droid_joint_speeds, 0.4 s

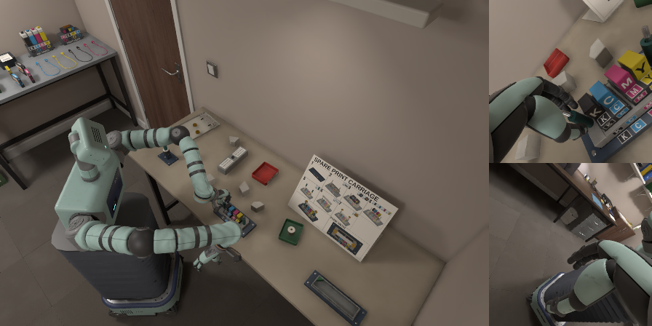R joints 119 50 -127 61 -98 139 -53, 522 -310 180, 0 1 -100, -95 -30 0, 63, tips 13 2 105, 18 77 106, 3 77 105. L joints 109 27 -102 82 -139 104 -88, 566 50 73, 0 3 -100, -70 -71 -2, 25, tips 13 -21 104, 18 -58 105, 4 -58 105. Torso joints 225. Base. Camera 659 -811 1314, 1 67 -74, 100 -2 -1

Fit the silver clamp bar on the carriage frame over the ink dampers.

[0.00, 0.00, 0.00, 0.00, 0.00, 0.00, 0.00, 0.22, 0.000, 0.000, 0.000, 0.000, 0.000, 0.000, 0.000, 0.000, 0.000, 0.12, 0.07, 0.03, 0.05, 0.08, 0.05, -0.08, 0.69, 0.000, 0.000, 0.000, 0.000, 0.000, 0.000, 0.000, 0.000, 0.000, 0.000, 0.000, 0.000, 0.000]
